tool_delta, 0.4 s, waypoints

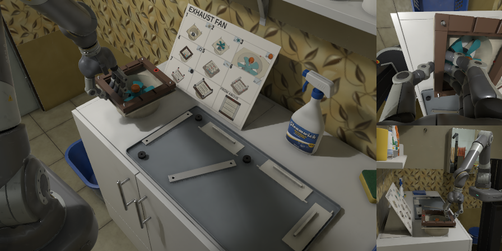R -277 704 866, 12 99 12, 79 -17 59, 17, tips 0 -21 175, 30 19 178, 0 19 178, -30 19 178. Camera 809, -1 71 70, 100 2 0

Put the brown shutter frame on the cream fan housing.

R501500507503500500485t500520492i500485494m500486495r500486494
